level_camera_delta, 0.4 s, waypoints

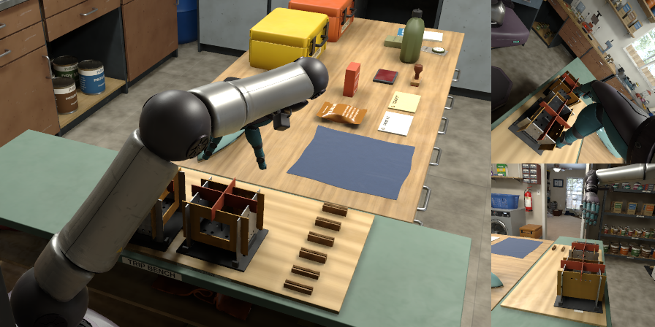R -9 633 1029, -9 99 12, -98 -11 18, 96, tips 15 -12 123, 21 105 125, 4 106 125, -12 106 122, -28 102 104. Base. Camera 886, 1 53 85, 100 -2 0

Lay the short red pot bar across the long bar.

R504487489500500500500t500501500i500501500m500500500r500500500l499503498 B500500500
